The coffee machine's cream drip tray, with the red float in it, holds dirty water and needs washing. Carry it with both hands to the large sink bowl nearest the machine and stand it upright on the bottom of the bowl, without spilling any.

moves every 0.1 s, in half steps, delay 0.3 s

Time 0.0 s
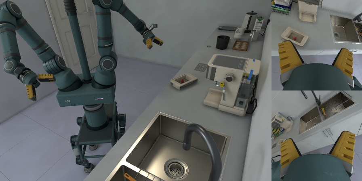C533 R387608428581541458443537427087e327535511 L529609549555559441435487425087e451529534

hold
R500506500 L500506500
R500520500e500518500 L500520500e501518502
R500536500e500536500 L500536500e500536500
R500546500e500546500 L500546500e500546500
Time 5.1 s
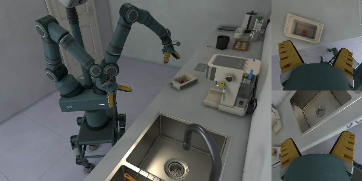C533 R473639442561572467427535442087e384552489 L558640553525587459422493438087e488551533

Re481508472
Re478510466
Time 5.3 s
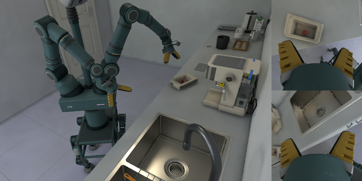C533 R473639442561572467427535442087e383552488 L558640553525587459422493438087e488551533

Re477512465
R504502502502500499469e480516462 L503502500500500500469
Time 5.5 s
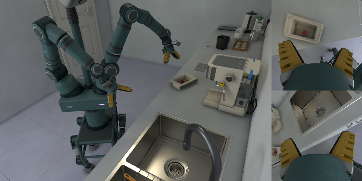C533 R473639442561572467427535442087e382553486 L558640553525587459422493438087e488551533

R534510517505502503500e512524467 L514510502505502503500
R570518534507502509500e550532473 L529518505511506507500e522514515
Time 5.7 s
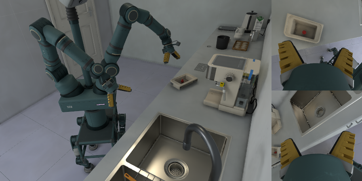C533 R473639442561572467427535442087e380554482 L558640553525587459422493438087e488551533

R591526548509502511500 L539526505513508510500
R590528553510502510500 L540526509514508512500
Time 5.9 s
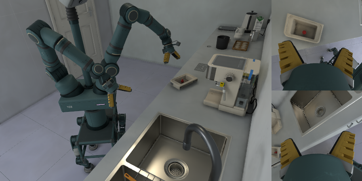C533 R474639443561572467426535442087e377556478 L558641553525588459422493438087e488551533

R583526557509502508500 L538524506514508512500
R581526561507502509500 L538522503515510509500
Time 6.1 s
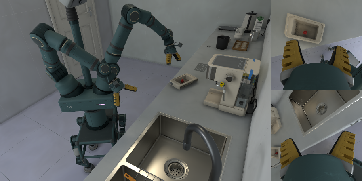C533 R483642447557576469425534444082e382559475 L562643553521590462421493439062e490552534

R581526564506502508500 L542526505513508507500
R580526569504502505500 L543530507512506509500
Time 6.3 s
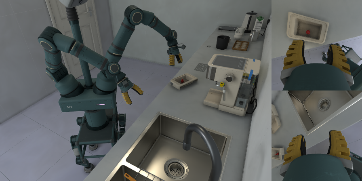C533 R492645453554579472423534446058e391563473 L566646554516593466419493442057e494555537

R573526570 L543530507507504505500
R568526574500500500500 L545530505
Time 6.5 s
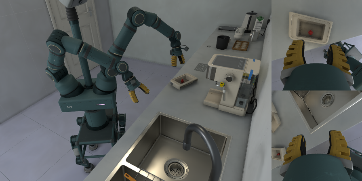C533 R501648459551582473421532447057e399568474 L570648554512595471417493444057e498557538

R565526576 L547530504500500500500
R565526579 L546530507
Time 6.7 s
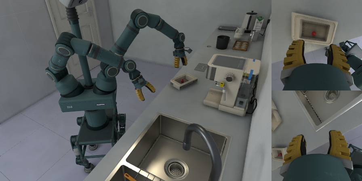C533 R510650467550583474420532448057e408572476 L575652555508596474416493446057e502561540

R562526581 L543528507
R560526585 L541526506
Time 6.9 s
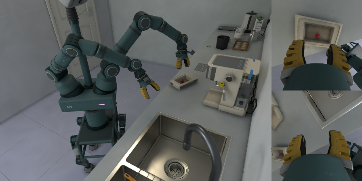C533 R517653475549583474420531448057e415575481 L580655556508596474416493446057e507565541

R557526585 L537522504
R553526580 L531520504
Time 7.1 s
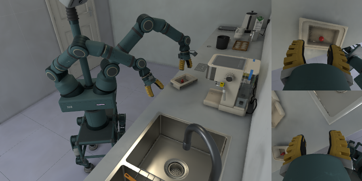C533 R524656483549583474420531448057e422579486 L585658556508596474416492446057e511569543

R547524575 L524516501
R541520565 L520512502
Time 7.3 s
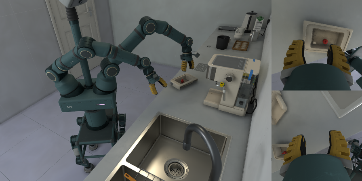C533 R530659493549583474420531448057e428584491 L589661557508596474416492446057e515573544

R530512545 L514508502
R519508528 L511508501
